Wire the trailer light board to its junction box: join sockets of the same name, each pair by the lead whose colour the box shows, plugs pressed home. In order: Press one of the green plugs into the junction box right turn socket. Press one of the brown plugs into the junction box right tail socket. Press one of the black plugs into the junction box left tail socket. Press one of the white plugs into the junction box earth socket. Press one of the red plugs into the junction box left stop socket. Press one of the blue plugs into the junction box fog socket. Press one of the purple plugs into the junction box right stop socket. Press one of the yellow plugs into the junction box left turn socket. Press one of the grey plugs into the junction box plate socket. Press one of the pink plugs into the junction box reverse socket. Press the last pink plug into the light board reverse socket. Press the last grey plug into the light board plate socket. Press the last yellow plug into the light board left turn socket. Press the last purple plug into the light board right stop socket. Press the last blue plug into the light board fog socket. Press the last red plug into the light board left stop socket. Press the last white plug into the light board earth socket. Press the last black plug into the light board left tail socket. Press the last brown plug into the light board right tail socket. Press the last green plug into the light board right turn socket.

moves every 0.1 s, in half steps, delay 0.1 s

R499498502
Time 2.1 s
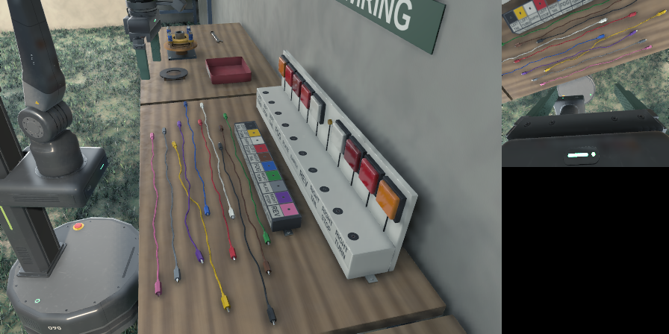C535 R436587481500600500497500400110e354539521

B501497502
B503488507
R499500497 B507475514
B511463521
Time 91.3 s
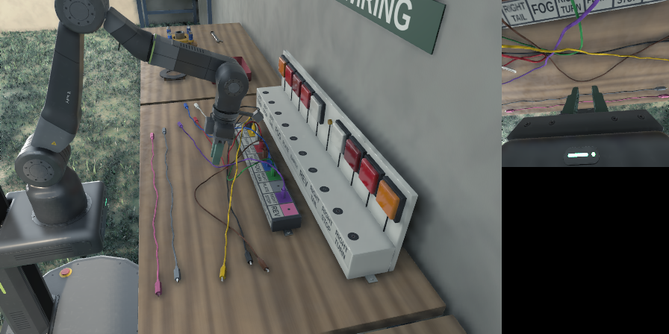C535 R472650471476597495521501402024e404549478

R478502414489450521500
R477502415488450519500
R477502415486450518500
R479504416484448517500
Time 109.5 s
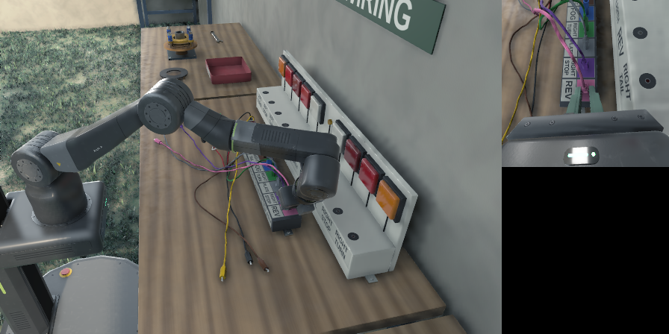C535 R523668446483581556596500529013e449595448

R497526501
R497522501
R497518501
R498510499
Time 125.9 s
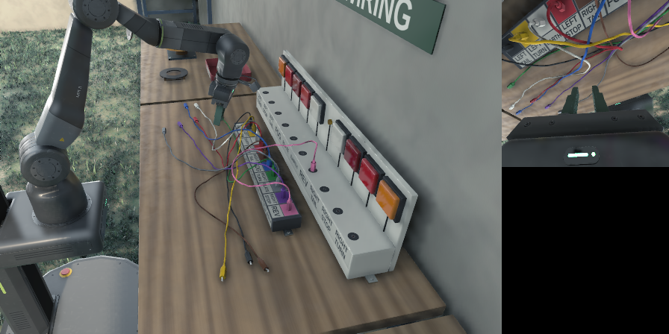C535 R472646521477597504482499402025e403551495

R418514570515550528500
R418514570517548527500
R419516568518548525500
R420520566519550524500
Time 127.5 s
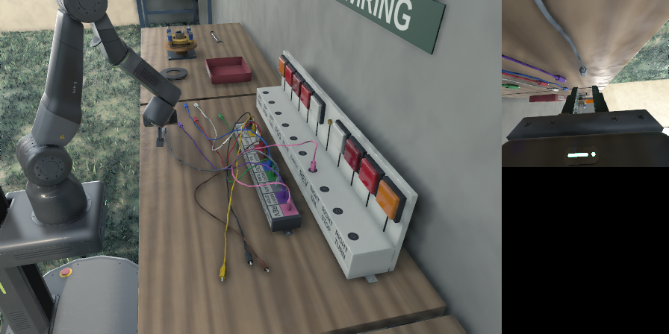C535 R417670566485558580402500482025e395549499

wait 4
R499500497
hold
hold
R500500500
R499508502
R499518506500498500500
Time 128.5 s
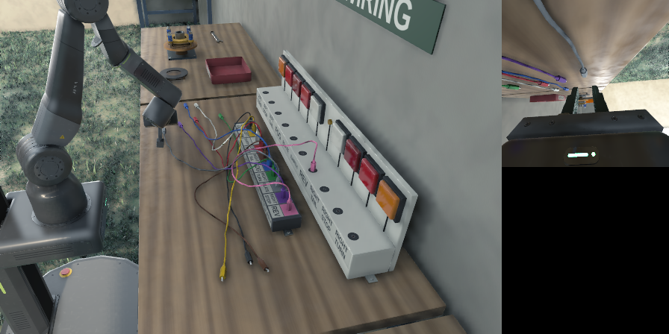C535 R417670566485557580402500482025e396549499

R498528508
R497532505
R499528502
R500520500500500500475
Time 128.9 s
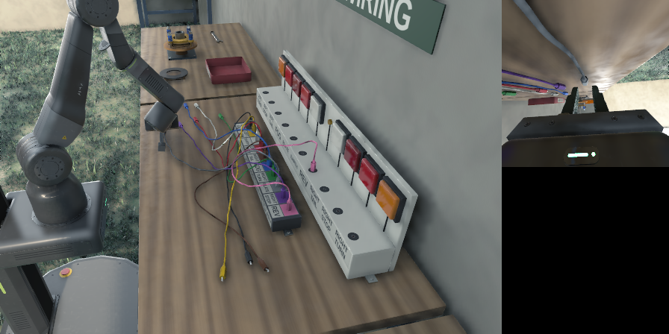C535 R417675567484557580402500481025e401553503

R498510499
hold
hold
R499496497
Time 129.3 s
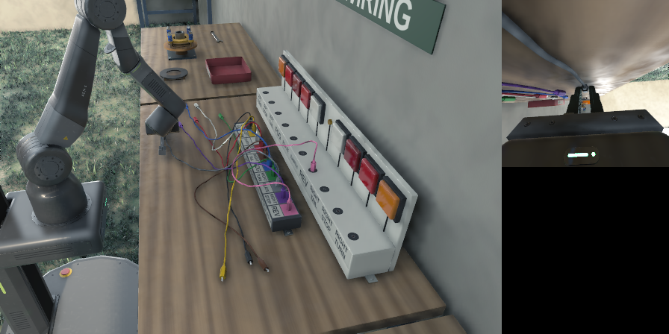C535 R417679567484557580402500481013e404555505

R499480497498498499500
R504462488495498497500
R514456451484494496500
R528458413473490495500
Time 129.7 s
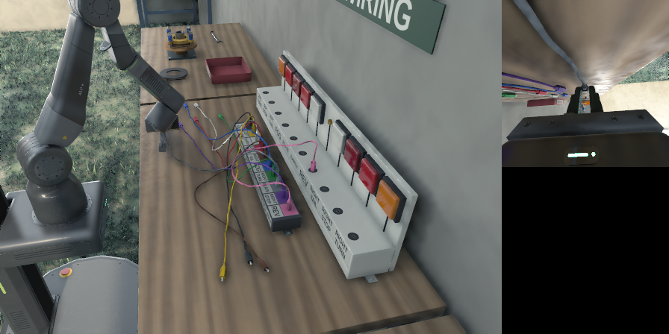C535 R418675566484559579402500480013e399551502

R537464391468488492500
R541468384465488489500
R541470379465490489500
R541470379465490489500
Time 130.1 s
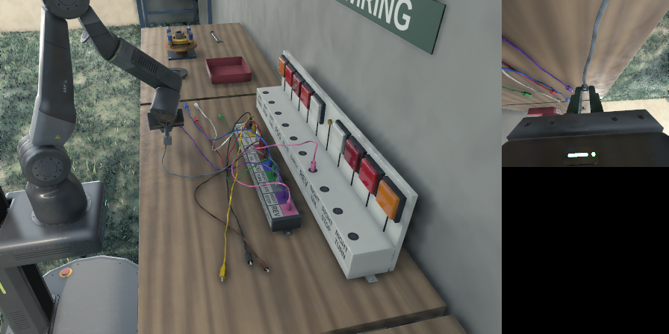C535 R425667545482576563404500472013e387544489

R548468383464488488500
R558464390462486487500
R578456412460486486500
R595450439461486484500
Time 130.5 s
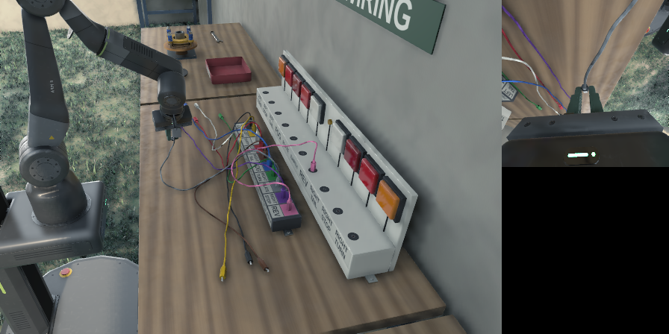C535 R436659520485591540407500463013e380541481

R607446473464486483500
R612446498465486484500
R614446510468488483500
R616450511469488481500
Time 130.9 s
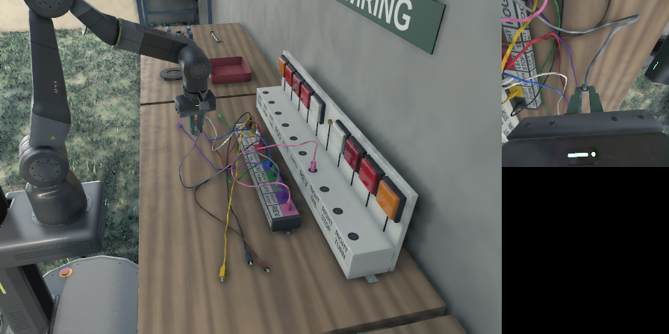C535 R458648512493599512411500454013e385542485

R618456508469488481500
R620462504471488482500
R624470500472488481500
R627476495473488479500
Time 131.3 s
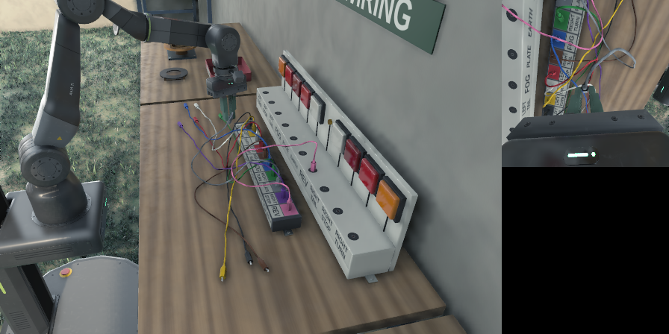C535 R484638514506599489416499446013e398548493

R627480490471488478500
R626486492471488478500
R619510506474488477500
R606536522474486477500
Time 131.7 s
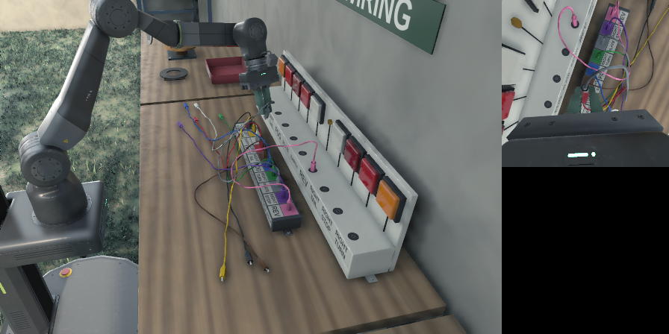C535 R513633513522593470420499439013e414560502

R579564535476488481500
R551582540483492484500
R526572527491494491500
R508552511
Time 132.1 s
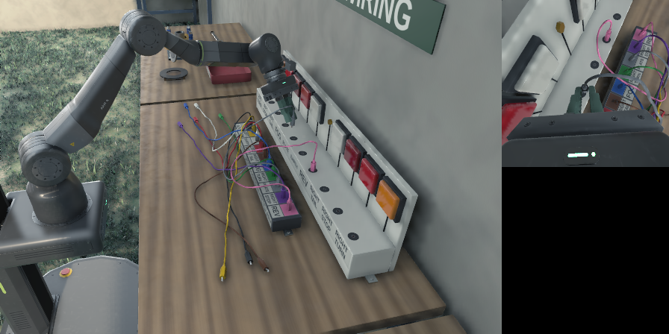C535 R531646520537582457425499434013e427574512

R500528500
R496512498
hold
hold
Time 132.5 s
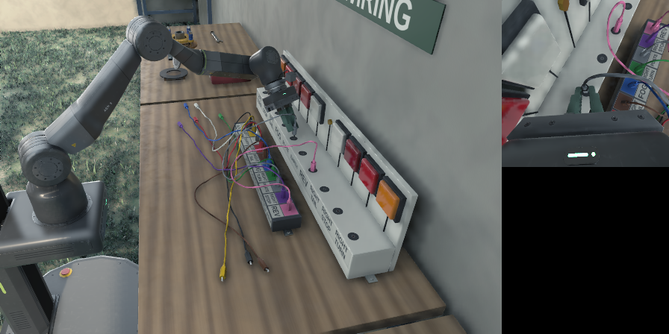C535 R532653521539581457426499433013e428577514

hold
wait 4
R499504497501500498500
R497510496
R497514496
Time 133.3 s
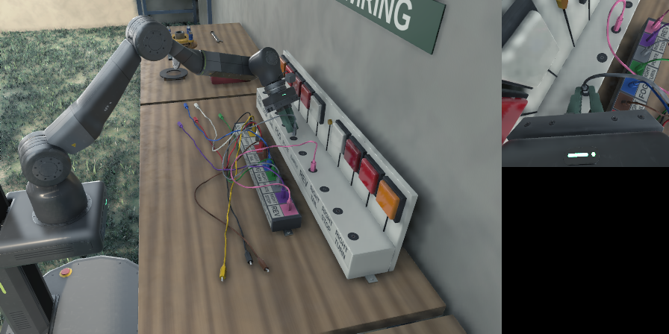C535 R532654521539581457426500433013e428577513

R498516499
R498518499
R498524499
R499528497
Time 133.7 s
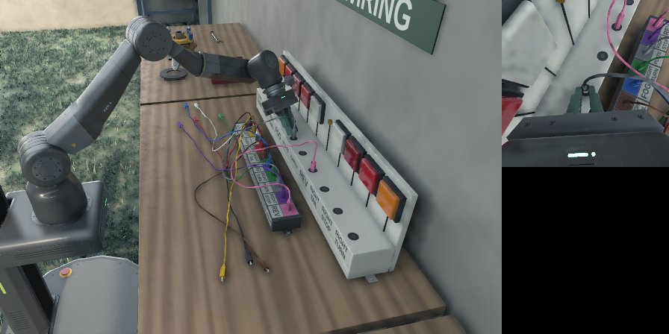C535 R532656521541580457426501433013e429578514

R499532497
R499526497
R498510499
R498502499
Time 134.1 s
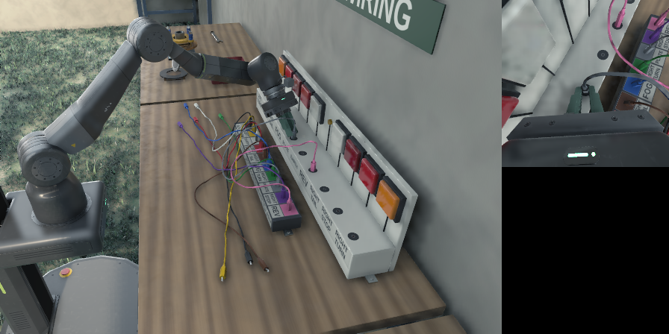C535 R532657521541580456426501433013e429578514

R499496497
hold
hold
R498496499500500500511
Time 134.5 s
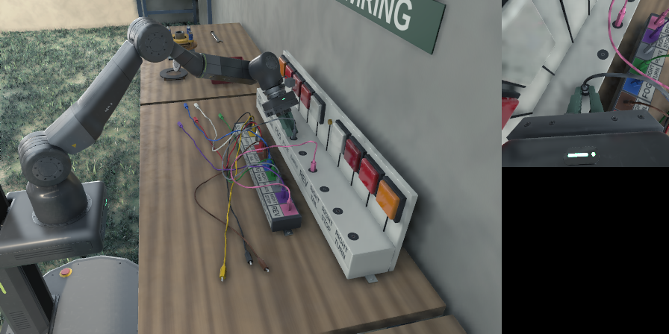C535 R532657521539581457426500433013e429578514

hold
hold
hold
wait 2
R495488502502498501500
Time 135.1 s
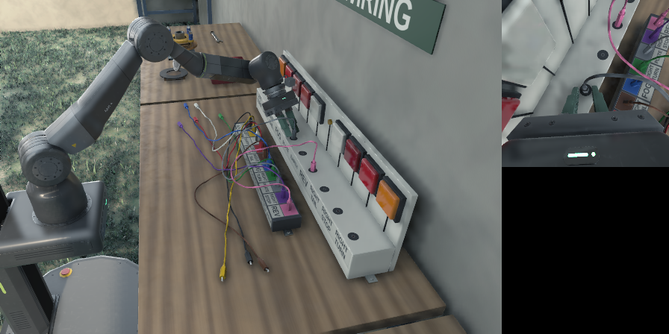C535 R532657521539581457426500433024e429578514

R487472507504494502500
R477448508508486506500
R466428505511474513500
R457424484515466519500
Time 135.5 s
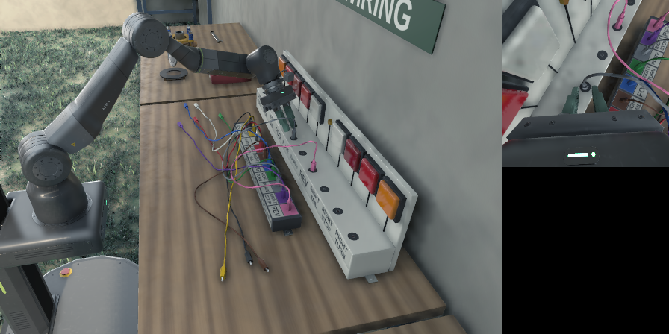C535 R529651523539583461430500429024e426574512

R449436455517460523500
R450456431516456526500
R454478415515454528500
R460498409511454531500
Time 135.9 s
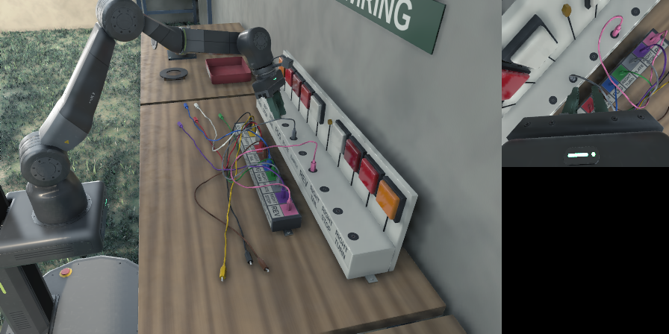C535 R519638514533593482454500411024e415559499

R462510405508454531500
R463514403507452531500
R465516400504452531500
R466516401499454531500
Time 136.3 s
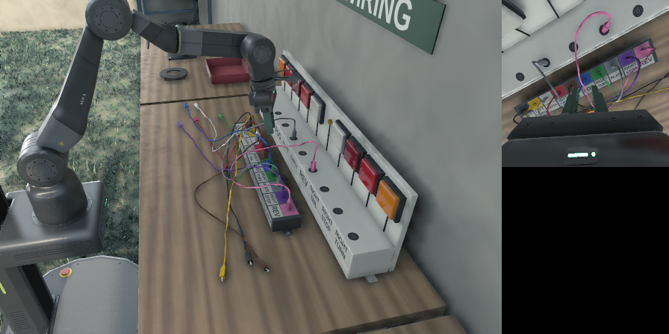C535 R511639494515599498488500401024e414555487

R465516403497454532500
R465516403495454531500
R465516403490454531500
R465518403489454530500
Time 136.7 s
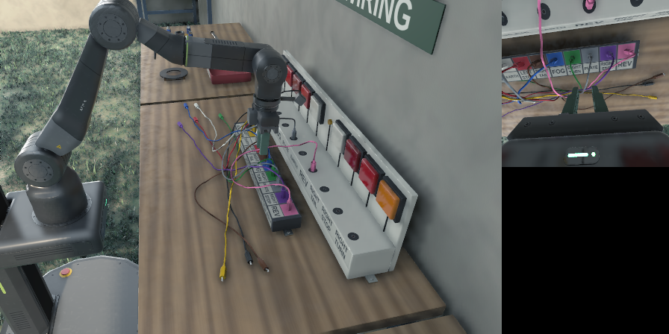C535 R504643472491600498523500403024e420558478

R468516402485454528500
R468516402483454527500
R467516404482452526500
R468516406479452523500
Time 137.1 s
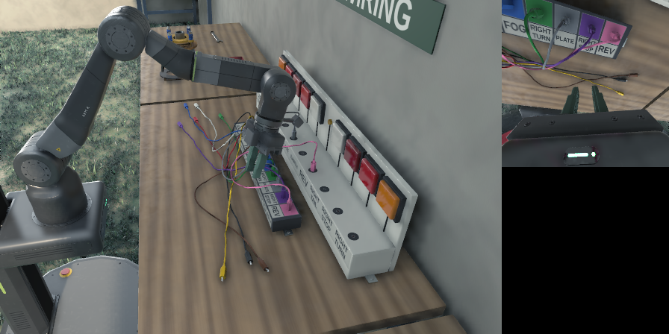C535 R497647450473595482555500417024e426563473

R470518407475454521500
R469524409474454520500
R470532412473452517500
R470540419472452515500
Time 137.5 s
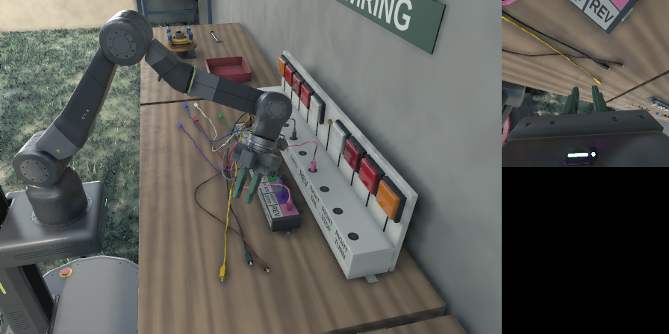C535 R490652429468584457580501441024e427564470

R471548422469452511500
R472552424469454508500
R474554430469454507500
R478548443475460505500
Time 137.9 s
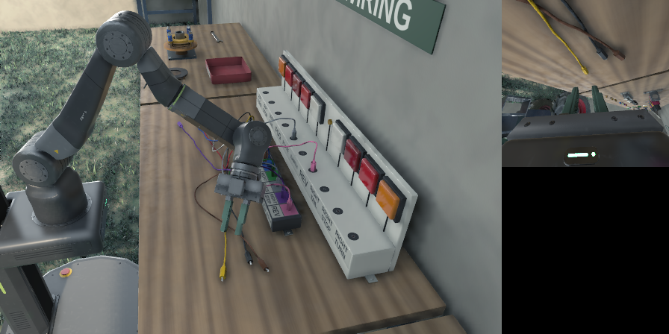C535 R484662411480569431596500472024e427564467

R484534462483472502500
R491520479489484499500
R495508493494492499500
R496502498498496499500
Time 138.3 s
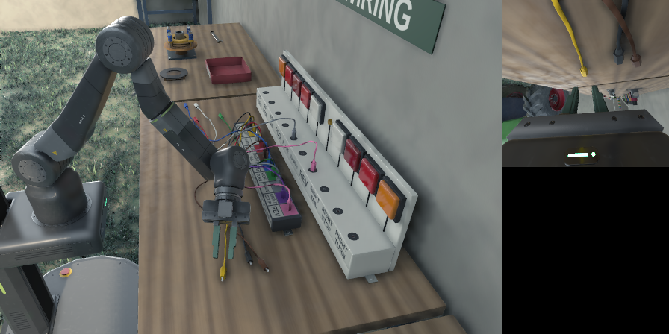C535 R481670402494558419600500493024e428565462

hold
hold
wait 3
R498498504
hold
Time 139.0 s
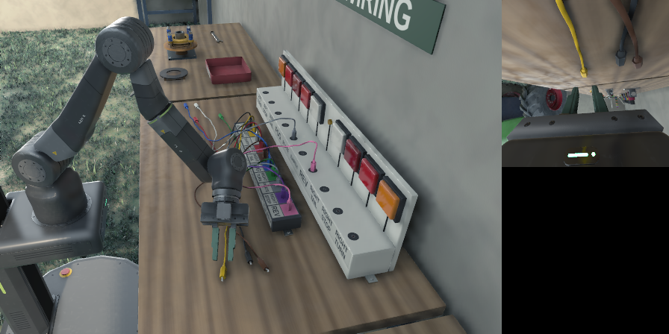C535 R481670402496557418600500495024e428565462

hold
R499498502
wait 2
R497508496
R497518492
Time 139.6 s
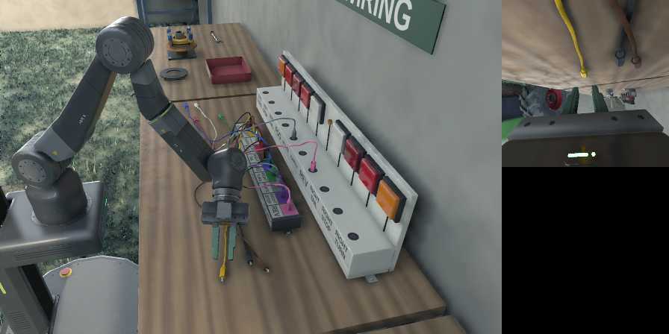C535 R481670402496557418600500495024e428565462

R497526492
R497530494
R497528496
R498520499500500500476
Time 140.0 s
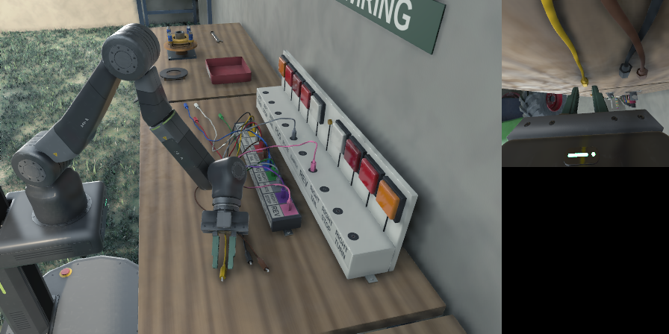C535 R480676400496557418600500495024e432568460

R499510502
hold
hold
R497498501
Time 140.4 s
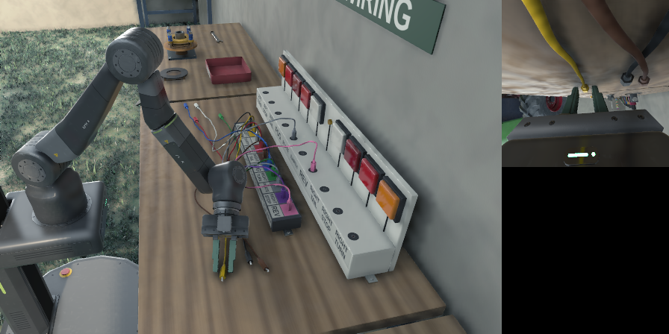C535 R481679400496557418600500495015e433570460

hold
R497496501
R497480501500502500500
R493462510503504499500
R470460541510512498500
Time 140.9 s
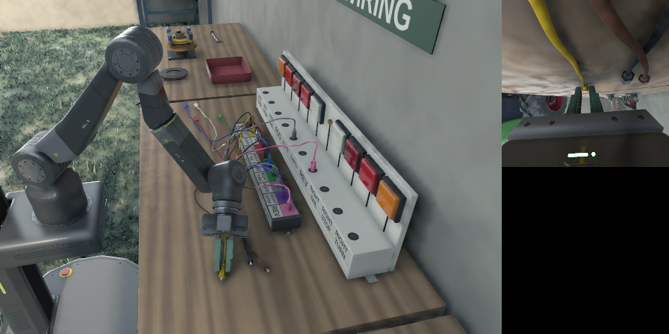C535 R480677400495558418600500494013e432569460

R443466574517520498500
R430474594522524498500
R425478600522526496500
R424482602522526496500
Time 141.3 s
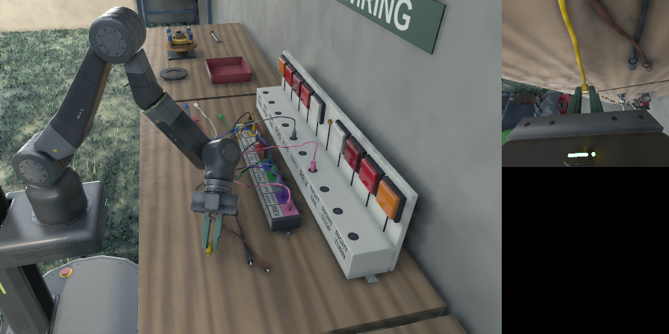C535 R470670414487566426598499482013e422560468

R423482604522526496500
R426482606522526493500
R430482608523526492500
R437484611523526492500
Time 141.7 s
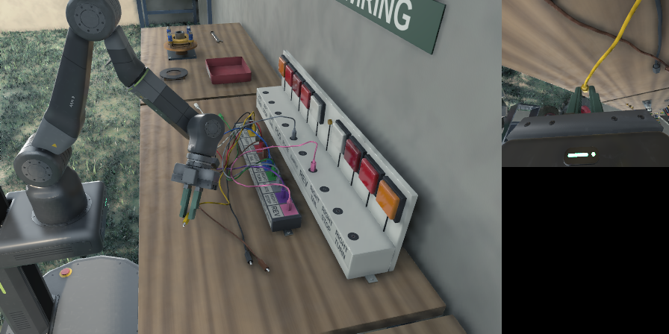C535 R456667433479577439594500466013e408551477

R447486617523526492500
R459488621521526491500
R467488623520526488500
R473488624520526488500
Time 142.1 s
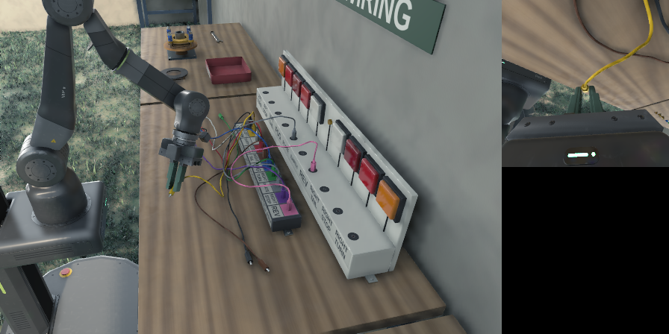C535 R444663458475587457586499449013e395545482

R477490626520526488500
R480490628519526485500
R483490627517524484500
R486488626517524484500
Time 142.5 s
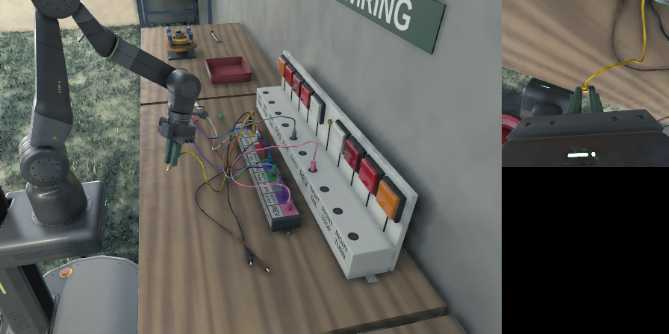C535 R438661489478594475573499432013e385542486

R493484625517526484500
R508478622516528482500
R525474620515528481500
R544466614515526481500
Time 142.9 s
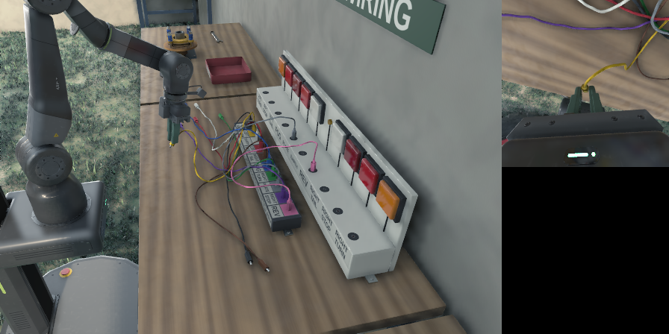C535 R437657516488599490559499419013e379542489

R559460606513526480500
R568458599513526480500
R572458595511524479500
R573456593509524478500
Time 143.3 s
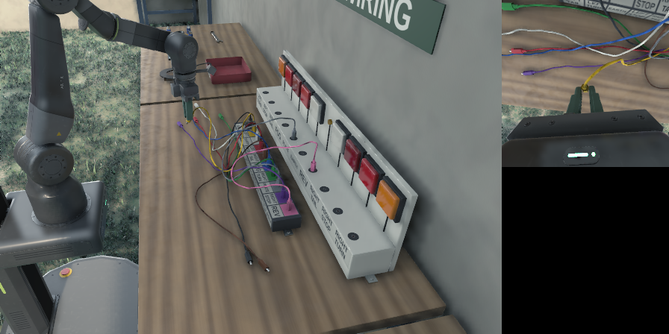C535 R448649539501600500542500409013e381543495

R573458593508524477500
R576462592508524477500
R581466590508524477500
R584472589505524478500
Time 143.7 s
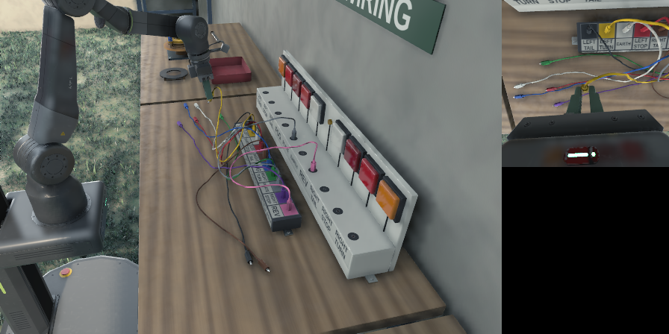C535 R465640560518598504525500403013e387548505

R586478586503524477500
R587482584503524477500
R587482584503522477500
R588484582501522476500
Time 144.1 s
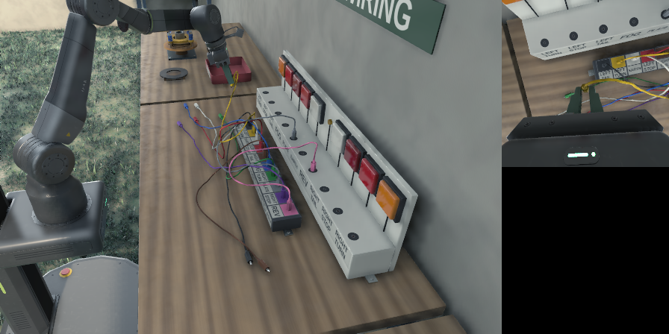C535 R483635579534594502506500400013e396558520

R586490581500524478500
R580514580499522477500
R574540575498520478500
R560566561499518481500
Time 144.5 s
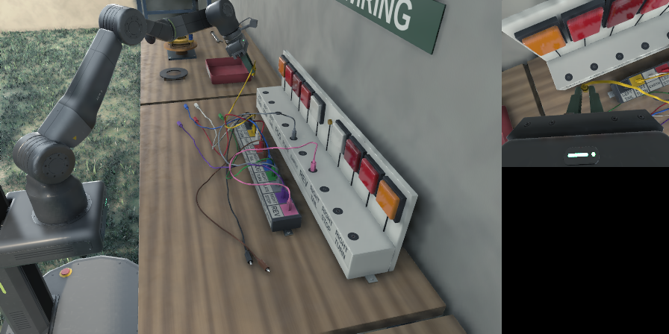C535 R500634596547588496491500400013e407578538

R544578546499514486500
R523566526498508490500
R507546508
R501522498
